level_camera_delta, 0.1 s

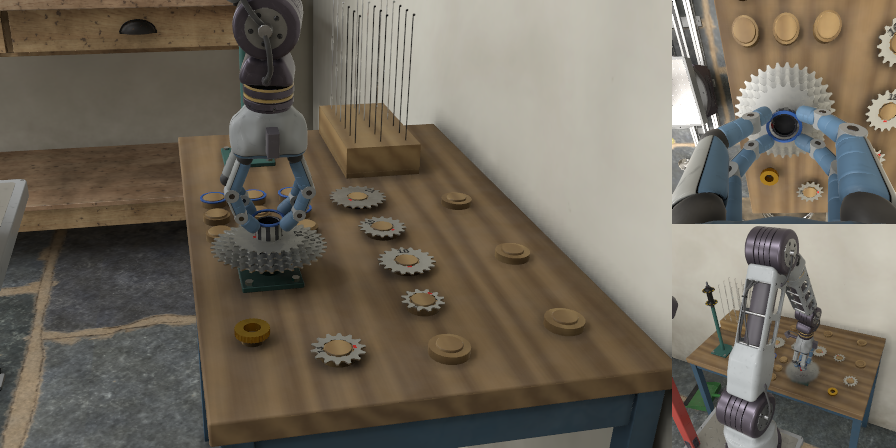R -80 428 945, -3 100 9, 98 1 19, 26, tips 19 -21 146, 18 22 146, -18 20 146, -18 -20 146. Base. Camera 519, 1 42 91, 100 -1 0

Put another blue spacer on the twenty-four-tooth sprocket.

R500502499500500499485t500504499i500496499m500496499r500504499 B500500500
